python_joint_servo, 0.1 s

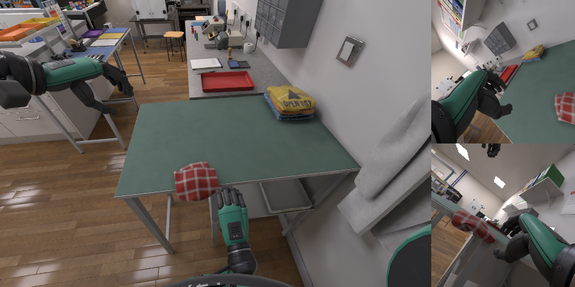R joints -20 30 -51 113 -104 -57 109, 329 -63 915, 85 3 -53, 53 2 85, 44, tips 15 17 124, 21 76 125, 4 76 125, -13 77 121, -27 78 110. L joints 29 47 -7 123 72 -69 -4, 473 161 1197, 31 -30 -90, -66 62 -43, 40, tips 15 -19 124, 21 -74 125, 4 -74 125, -13 -75 122, -27 -77 109. Torso joints 365. Base. Head -8 45. Camera 92 -11 1423, 68 -10 -72, -14 -99 0
right.servo_j([-0.346, 0.524, -0.891, 1.969, -1.819, -1.000, 1.903])
right.gripper.move(0.044)
right.move_thumb(0.015, 0.017, 0.124)
right.move_index(0.021, 0.076, 0.125)
right.move_middle(0.004, 0.076, 0.125)
right.move_ring(-0.013, 0.077, 0.121)
right.move_little(-0.027, 0.078, 0.110)
left.servo_j([0.507, 0.813, -0.115, 2.153, 1.257, -1.204, -0.067])
left.gripper.move(0.040)
left.move_thumb(0.015, -0.019, 0.124)
left.move_index(0.021, -0.074, 0.125)
left.move_middle(0.004, -0.074, 0.125)
left.move_ring(-0.013, -0.075, 0.122)
left.move_little(-0.027, -0.077, 0.109)
torso.move(0.365)
base.move(0.000, 0.000, 0.000)
head.move(-0.140, 0.785)

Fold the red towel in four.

right.move_index(0.021, 0.077, 0.125)
right.move_ring(-0.013, 0.077, 0.122)
left.servo_j([0.469, 0.804, -0.193, 2.194, 1.115, -1.190, 0.022])
